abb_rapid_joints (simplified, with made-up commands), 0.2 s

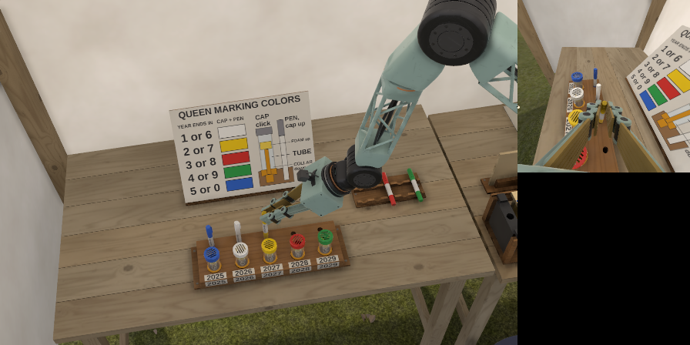R joints 31 52 117 -17 -35 5, 840 -414 157, 68 -21 -70, -29 -96 0, 13. Torso joints 290. Base. Camera 935 572 1540, -5 -64 -77, -99 15 -6
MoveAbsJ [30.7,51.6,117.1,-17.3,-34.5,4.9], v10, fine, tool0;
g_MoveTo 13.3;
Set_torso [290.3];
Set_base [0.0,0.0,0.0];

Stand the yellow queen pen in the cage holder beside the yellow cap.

MoveAbsJ [30.7,52.1,117.0,-17.1,-34.9,4.7], v40, fine, tool0;
g_MoveTo 7.6;
Set_base [0.1,0.0,0.0];
